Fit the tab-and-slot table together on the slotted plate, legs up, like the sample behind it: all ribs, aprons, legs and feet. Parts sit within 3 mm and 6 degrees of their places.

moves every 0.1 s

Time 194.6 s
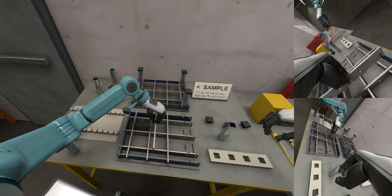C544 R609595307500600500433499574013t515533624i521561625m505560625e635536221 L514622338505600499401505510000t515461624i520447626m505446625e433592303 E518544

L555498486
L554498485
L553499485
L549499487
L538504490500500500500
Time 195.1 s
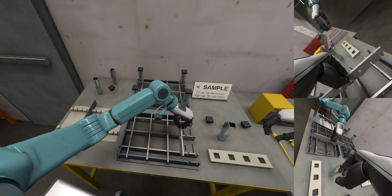C544 R609595307500600500433499574013t515533624i521561625m505560625e635536221 L542622331504600499401505510000t515461624i520447626m505446625e455591304 E518544

L525510493
L512513496
L503510499
L500505500
hold
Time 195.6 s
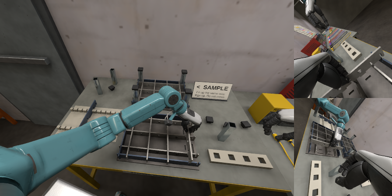C544 R609595307500600500433499574013t515533624i521561625m505560625e635536221 L549627329504600499401504510000t515461624i520447626m505446625e461592303 E518544

hold
L500499500
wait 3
L499500500499499499500
L499502500
L499504500499500499500
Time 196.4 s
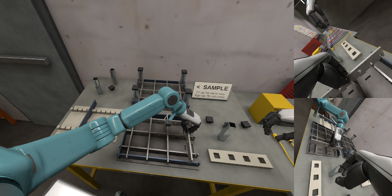C544 R609595307499600500433499574013t515533624i521561625m505560625e635536221 L549628329505600498401506509000t515461624i520447626m505446625e460592302 E518544

L500504499499500499500
L500506499
L500509500t503481493
L500510500
L500508500
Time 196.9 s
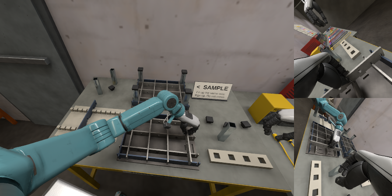C544 R609595307500600500433499574013t515533624i521561625m505560625e635536221 L549632329506600497401506509000t515461624i520447626m505446625e460593301 E518544

L500504500
hold
hold
L500499500
L500500500
L500502500
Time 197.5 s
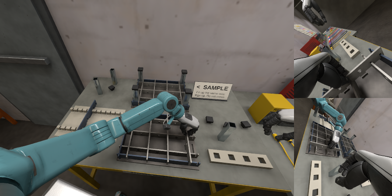C544 R609595307500600500433499574013t515533624i521561625m505560625e635536221 L549634329506600498401506509000t516461624i520447626m505446625e460594301 E518544

L500503500
L500504500
L500504500
hold
hold
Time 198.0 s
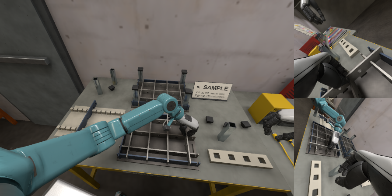C544 R609595307500600500433499574013t515533624i521561625m505560625e635536221 L549636329506600498401507509000t516461624i520447626m505446625e460594300 E518544

hold
L500500500t501490497i500507498m500503499
Lt499500500i500501500m500501500
Lt500501500i500499500m500499500
Lt500502499i499499499m500499499
Lt500502499i500498499m500498499
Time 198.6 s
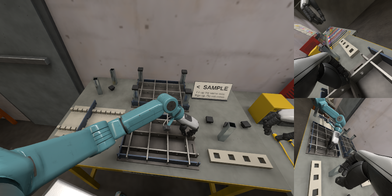C544 R609595307500600500433499574013t515533624i521561625m505560625e635536221 L549636329506600498401506509001t515462624i520446626m505445625e461594300 E518544

Lt500504500i500493500m500495500
Li501494500
hold
L500498500i500499500m499499500
L500494500t500501500
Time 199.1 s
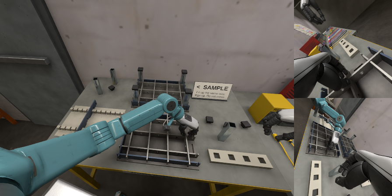C544 R609595307500600500433499574013t515533624i521561625m505560625e635536221 L549636329506600498401506509011t515466624i521439625m505440625e460594300 E518544

L496493500
L490496499
L489502498499500500500
L494507499
L498508500
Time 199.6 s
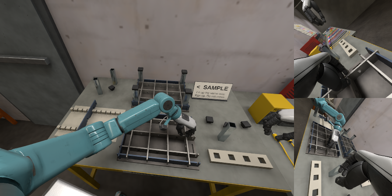C544 R610595307500600500433499574013t515533624i521561625m505560625e635536221 L546635328506600497401507509011t515466624i521439625m504440625e457595300 E518544

hold
L500497500
L498492500
L490487503
L475487506
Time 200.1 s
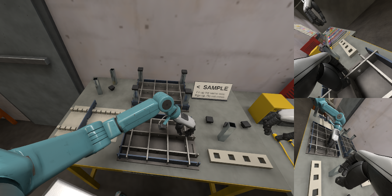C544 R609596307499600500433499574013t515533624i521561625m505560625e635536221 L544633329506600497401507509011t515466624i521439625m504440625e455595301 E518544

L461490509
L451495510
L447498512
L445500512
L445499513
